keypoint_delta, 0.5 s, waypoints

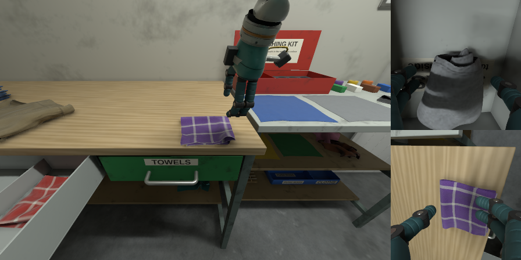R 93 136 347, -9 93 37, 11 38 -92, 59, tips 0 -39 146, 12 37 147, -12 38 146. L -394 343 -2, -13 99 0, -99 -13 -1, 110, tips 0 62 145, 12 -66 146, -12 -64 146. Base. Head 0 33. Camera 1056, 0 54 84, 100 0 0

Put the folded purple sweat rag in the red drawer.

R500500500499498504500502496t500500500i500500500m500500500 L491390509535519509528485495t500499500i500505500m500503501
